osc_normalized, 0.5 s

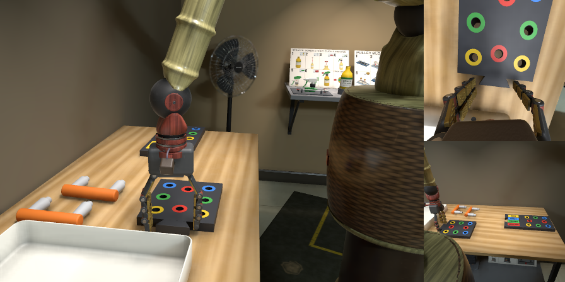R 532 310 31, -1 0 -100, -95 -31 1, 91. Base. Camera 278 953 444, 24 -92 -31, -96 -27 3

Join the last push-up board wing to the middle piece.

[0.007, -0.024, -0.020, 0.001, -0.018, 0.000, -0.23, 0.000, 0.000, 0.000]
